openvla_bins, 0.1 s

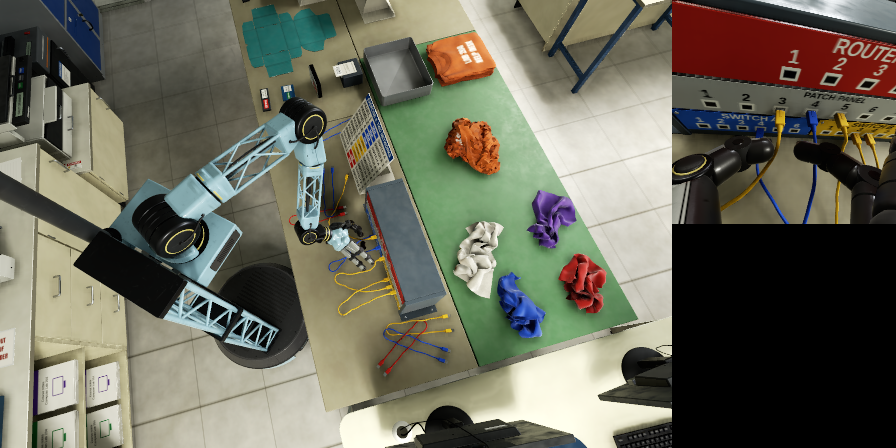R 115 64 1616, 83 13 54, 19 85 -50, 20, tips 0 -23 158, 30 125 157, 0 21 160, -30 124 158. Camera 1659, -5 -37 -93

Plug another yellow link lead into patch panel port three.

132 129 133 128 128 128 34 128 128 128 128 128 128 128 128 128 128 128 128
